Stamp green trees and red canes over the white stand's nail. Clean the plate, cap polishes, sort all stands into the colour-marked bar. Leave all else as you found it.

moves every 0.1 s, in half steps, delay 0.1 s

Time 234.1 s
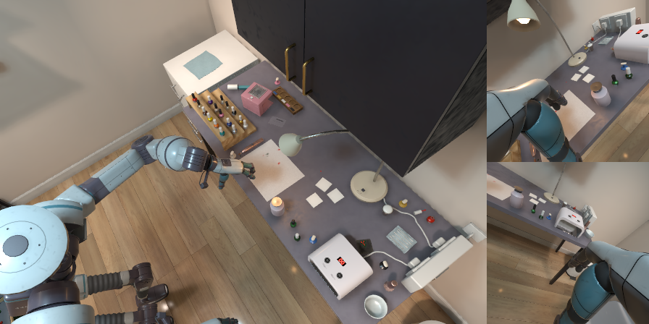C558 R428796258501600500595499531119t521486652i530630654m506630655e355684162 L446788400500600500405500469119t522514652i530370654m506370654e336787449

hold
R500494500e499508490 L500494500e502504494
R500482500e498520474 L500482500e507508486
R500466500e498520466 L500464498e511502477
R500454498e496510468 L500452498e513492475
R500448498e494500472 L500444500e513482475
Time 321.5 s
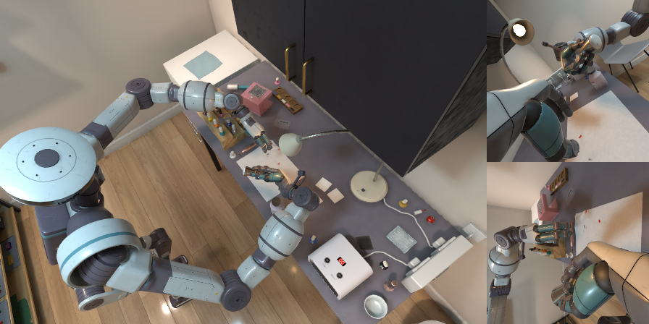C558 R466783406404489524510570571023t521536653i533579655m509579655e440807293 L472805454529593477440536571048t521476653i533408654m509408655e336748503

L452454471477484477500
L458464473479486479500i500499501m500499500
L466474474483490485500t500501500
L470476476485490487500i500499500m500499500
L466474470483488483500
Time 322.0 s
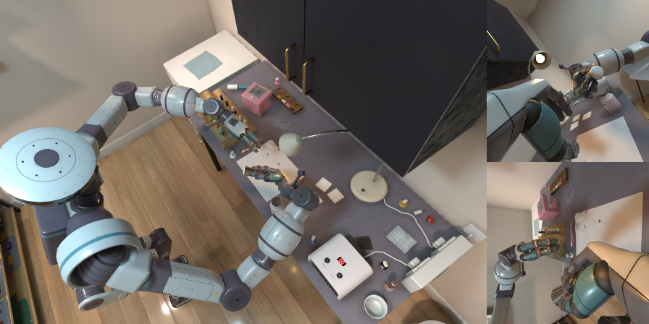C558 R466783406404489524510570571023t521536653i533579655m509579655e440807293 L461793445549581467439559554051t521478653i533406655m509406655e312755508

L458472465481486479500t500502501i500499500m500498500
L453470457479484477500m500499500
L457472457478484475500i500499500m500499500
L463480458479484477500i500499500m500499500
Rt502508498i500495498 L467484460481484479500
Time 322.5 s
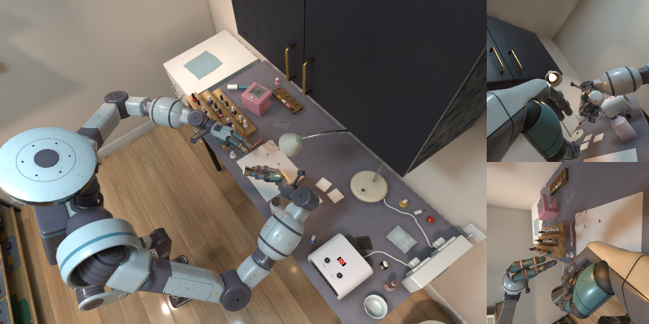C558 R466783406404489524510570571023t521536653i533579655m509579655e440807293 L450785435567563462446577534055t521480654i534405655m509404655e295770504

L473488460483486479500t501501500i500499500m500499500
L478492461483486479500
L482496465481486481500i500499500m500499500
L484496465481486481500
L486500465483484481500
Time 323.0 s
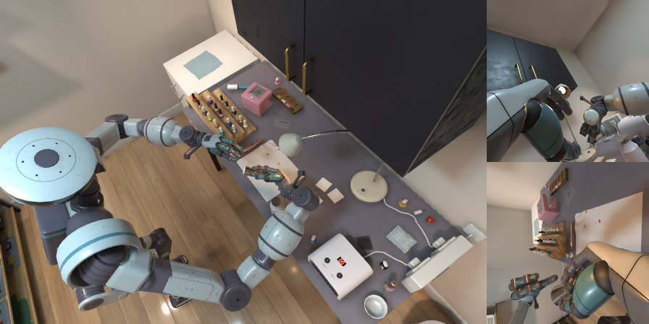C558 R466783406404489524510570571023t522535653i534579654m509579655e440807293 L445782426580547462456588516057t522480654i534403655m509403655e287791493

L490504463483484479500
L494506462481482477500
L496510462481482477500e490642306
L498512464481482477500e498622296
L500512468481482479500e505600291
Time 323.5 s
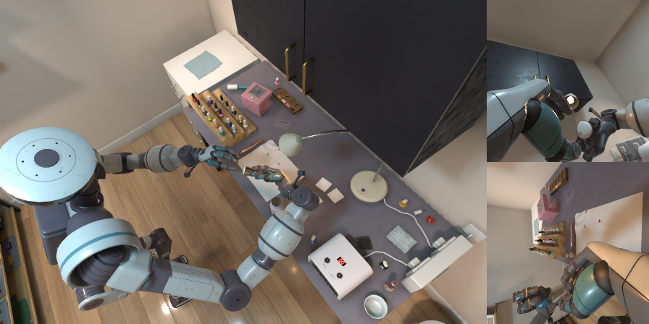C558 R466783406404489524510570571023t522535653i534579654m509579655e440806293 L443782417591526468472596496057t522481654i534403655m509403655e281825457

L502512472483484483500e510572311
L503510478487488487500
L501506488
L502502496498498496500
hold
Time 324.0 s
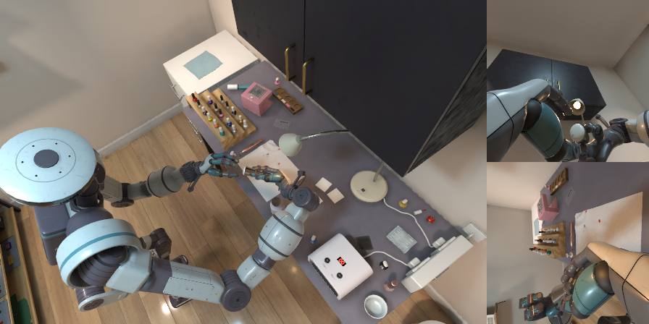C558 R466783406404489524510570571023t522535653i534579654m509579655e440806293 L443784412596511476484597483057t522481654i534403655m509403655e282842417

L500502500
L502502498
L516502495
L531504490m500501500
L539504488
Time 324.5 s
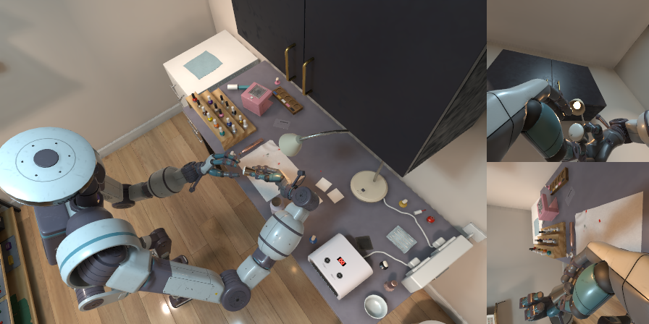C558 R466783406404489524510570571023t522535653i534579654m509579655e440806293 L447784411596511476484597483057t522481654i534403655m509403655e286842415

L539504488t500499500i500502500m500502500
L537504490
L532504492
L520502495
hold
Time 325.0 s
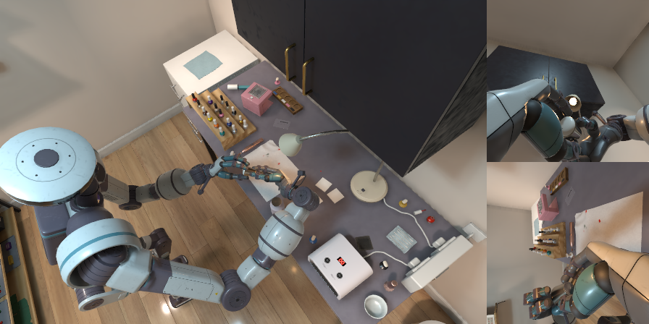C558 R466783406404489524510570571023t522535653i534579654m509579655e440806293 L455785408596511476485597483054t522480654i534405655m509405655e294843413

L500500502
Lt500498500i500502500m500502500
Lt500494500i500505500m500505500
Li500505500m500505500
Lt499495500i500505500m500505500
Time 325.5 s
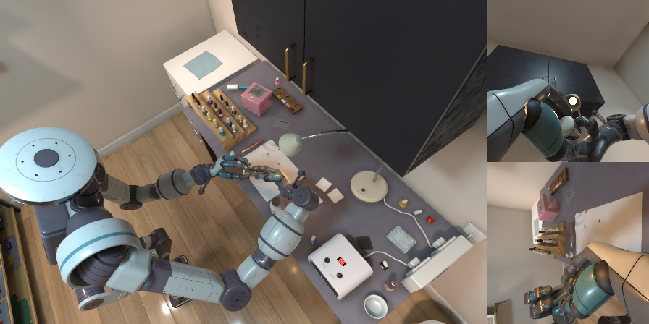C558 R466783406404489524510570571023t522535653i534579654m509579655e440806293 L455785408596511476484597483046t522475654i533409655m509409655e294843414

Lt499495500i500505500m500505500
Lt500495500i500505500m500505500
Lt500494500i500500499m500501500
Lt500494500i500499500
Rt501510498m500495498 Lt500498500i500501500m500501500
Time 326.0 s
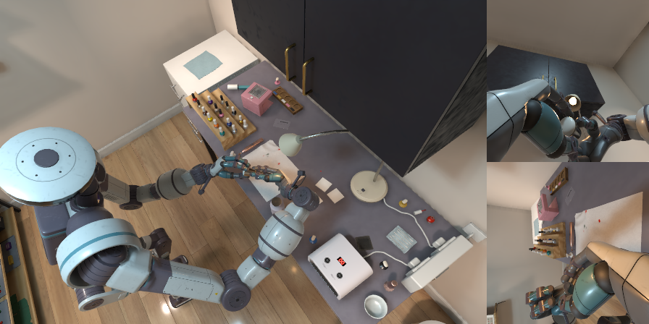C558 R466783406404489524510570571023t522535653i534579654m509579655e440806293 L455785408596511476484597483036t521469654i534412654m509412655e294843414

Rt501508498m500496498 Lt500497499i500505500m500504499
Lt501494498i499507499m499507498
Lt501491498i499507499
Rt501509498 Lt501491498
Rt501510498i498494499 Lt501490498m500506499
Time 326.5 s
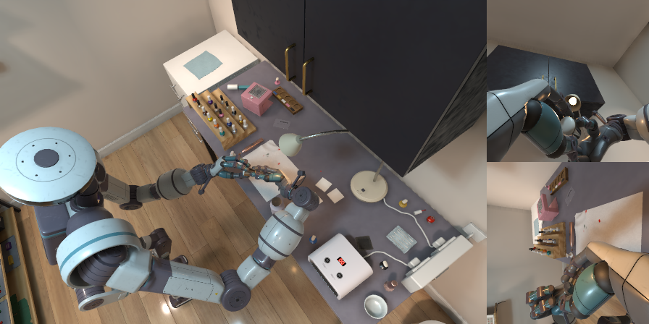C558 R466783406404489524510570571023t522536653i534579654m509579654e440806293 L455785408596511476485597483034t521468653i534414655m509414654e294843414

Rt502512497i498494498m500494498
hold
Rt501510498i499494498m500495498
R500500500t501508499i499495499m500496499
Rt500503500i500498500m500499500
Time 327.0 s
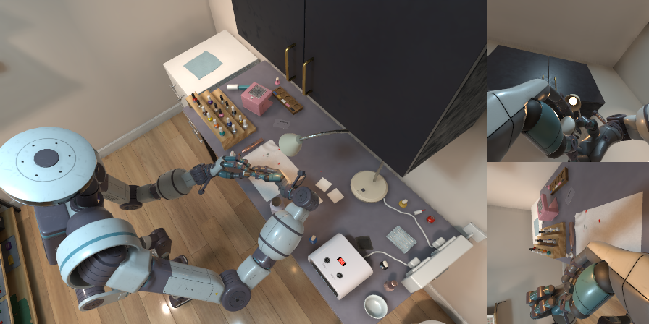C558 R466783406404489524510570571023t522536653i533579654m509579655e440806293 L455785408596511476485597483033t522468653i534414655m509414655e294843414

Rt500500499i500501500m500501500
Rt500499500
Ri500501500m500501500
Rt500499500i500501500m500501500
Rt500497500i500503500m500503500
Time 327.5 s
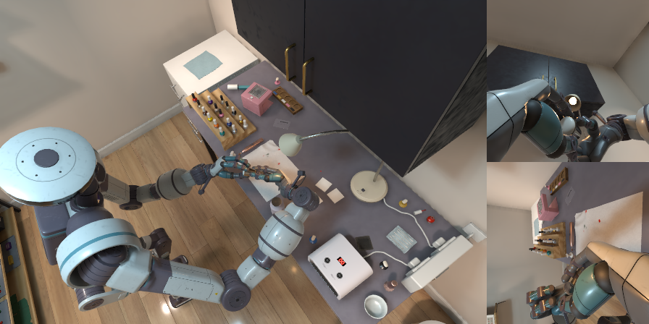C558 R466783406404489524510570571027t522534653i534582655m509582655e440806293 L455785408596511476484597483033t522468653i534414655m509414655e294843414

Rt500494500i500507500m500508500
Rt500493500i500507500m500509499
Rm500505500
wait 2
R502500500i500501500
R514502497
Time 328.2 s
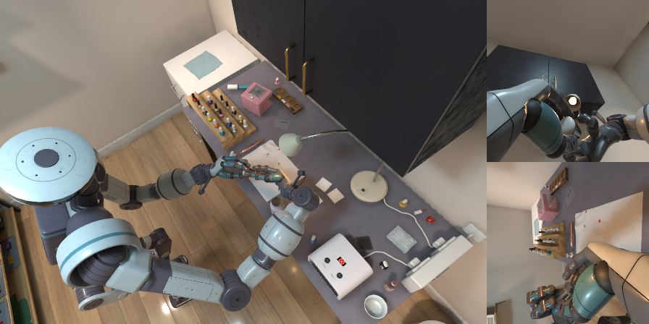C558 R466783406404489524510570571042t521527653i534589655m509590655e440806293 L455785408596511476484597483033t522468653i534414655m509414655e294843414

R526504494
R539504490t500499500i500501500m500501500
R545506489
R543504489t500498500i500501500m500502500 Lt500491498m500505498
R532504492
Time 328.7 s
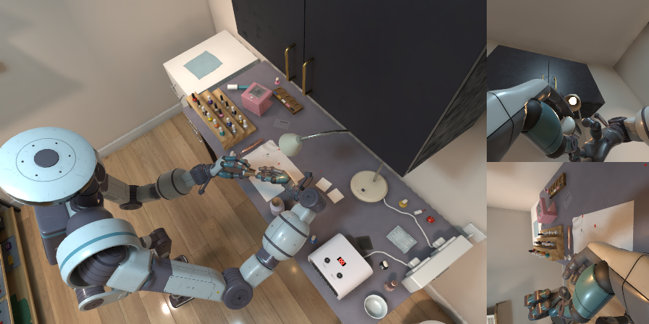C558 R474784404404489524510570571044t521526653i534590655m509590655e443804295 L455785408596511476484597483033t522468653i534414655m509414655e294843414

R518500495500500500500
hold
hold
hold
hold
R498500494502498492500 L495500510500498508500
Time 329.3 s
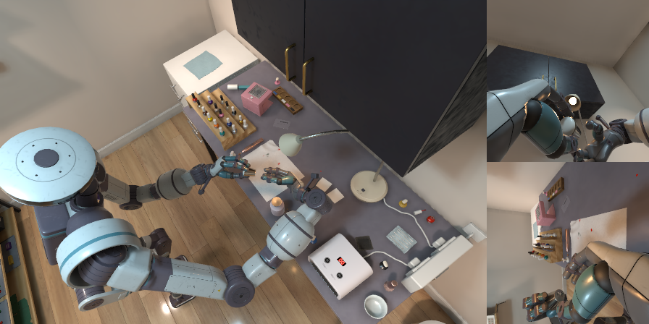C558 R478784403404489524510570571046t521525653i534591655m509592655e445802296 L455785408596511476484597483034t521469653i533415655m509415654e294843414

R495498484505498484500 L487500521503496516500
R493494476507498476500 L480500533505494524500
R492494468508496469500 L478502537506494528500
R492492464510496465500 L482500535505494524500
R490496465510496463500 L486500527505496520500
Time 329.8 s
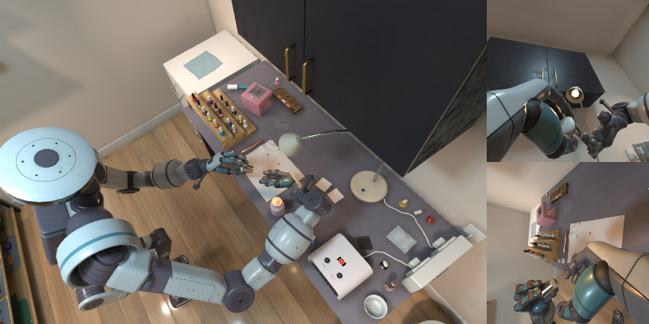C558 R476784397403507522521563575046t521525653i534591655m509592655e444801288 L452786416594529481468594485034t521469653i533415655m509415654e288833445

R490496463510496463500 L487500523505496520500e489436611
R490494465510496463500 L485500525505496522500e493426615
R488492465510496465500 L482500533506496526500e495410623
R488494465510496465500 L478502539506494532500e498394628
R488494465510494465500 L474500542506494536500e501382622
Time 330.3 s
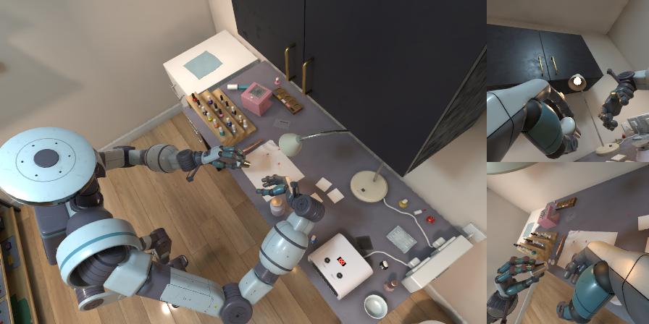C558 R474785389408534521536548580046t521525653i534591655m509592655e443800278 L448787422588545485453587487034t521469653i533415655m509415654e286818468

R488496463510496463500 L472500538506494536500e502384606
R488496463510496463500 L468500536508492538500
R486496463510496465500 L466502532508492538500
R486494463510496465500 L462502528508492538500
R486496465510496465500 L458502527508492536500
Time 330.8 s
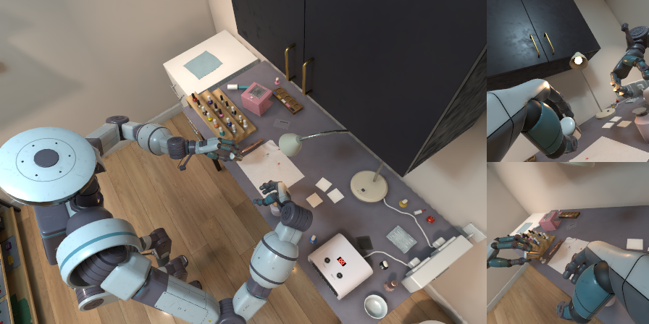C558 R471785378426563522546525585046t521525653i534591655m509592655e437799262 L439789434568573496427567488034t521469653i533415655m509415654e287787495

R486496465508494465500 L455502523508492536500
R486498465508494467500 L455502519508492534500
R490498471506496474500 L461500514506494530500
R491498479505498482500 L471500510505496522500e511466515
R495498488503500490500 L484500505503498512500e508480507
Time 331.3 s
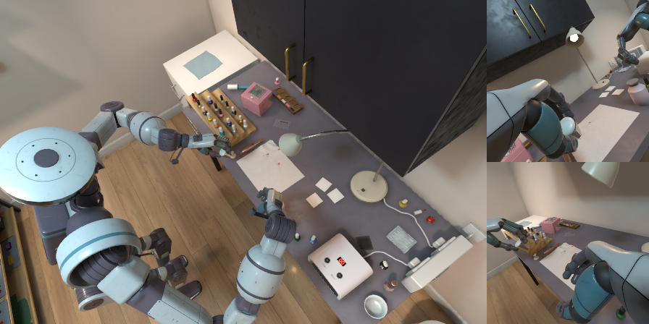C558 R468784370446580525547505588046t521525653i534591655m509592655e431798250 L427790440545589505412545486034t521469653i533415655m509415654e288774502

R500500498502500496500 Le506492504
hold
hold
hold
hold
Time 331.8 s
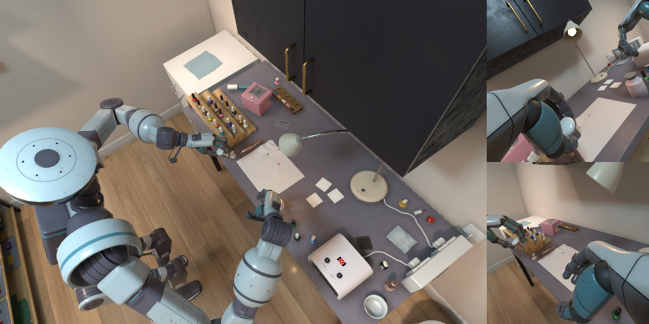C558 R468784369449582525548503588046t521525653i534591655m509592655e430798250 L425790440542591506411542486034t521469653i534415655m509415654e288773503

R498500498
hold
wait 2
B500499500
L500498498 B501497500
B502494500
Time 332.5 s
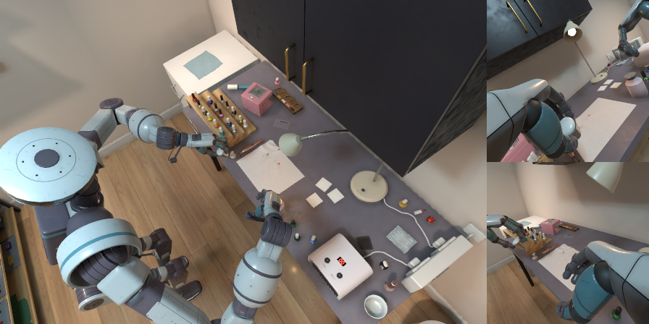C558 R468784369448582525548503588046t521525653i534591655m509592655e431798249 L425790440542591506411542486034t521469653i533415655m509415654e289773502

L502500498 B504490500
B505486500
B506483500
R502500498 B507480500
B508477500
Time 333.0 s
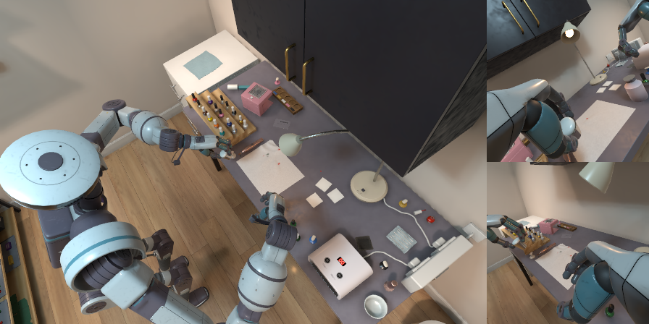C558 R474784364448582525548503588046t521525653i534591655m509592655e437798244 L431790436542591506411543486034t521469653i534415655m509415654e295773498

B508474499
L502500500 B509471499
B510469500
B512467500
B512465500
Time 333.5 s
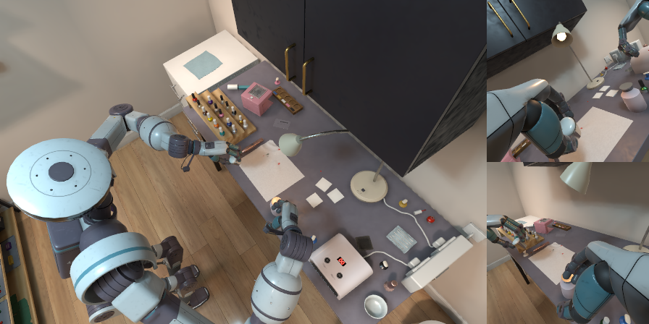C558 R486784354449582525548503588046t521525653i534591655m509592655e450798234 L443790426542591506411543486034t521469653i534415655m509415654e308773488

B513463499
B513462500
B513461500
B513460500
B513460499
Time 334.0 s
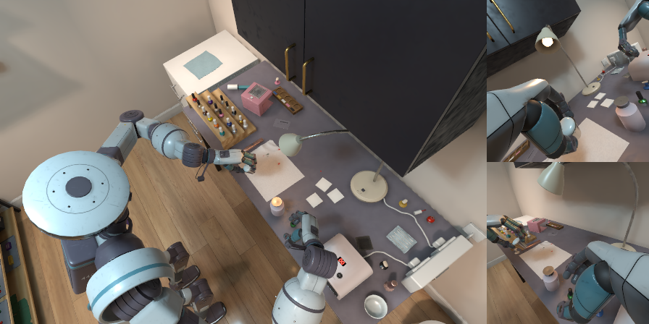C558 R503784342449582525548503588046t521525653i534591655m509592655e467798221 L460790413542591506411542486034t521469653i533415655m509415654e325773475

B514460499
B514460499
B514460500
B513461500
B513462500
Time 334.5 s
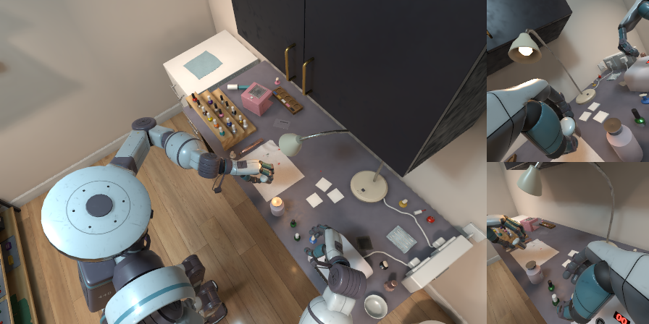C558 R521784328449582526548503588046t521525653i534591655m509592655e484798207 L478790399542591506410542486034t521469653i533415655m509415654e343773461

B512464499
B512466499
B511467500
B510469500
B509472500
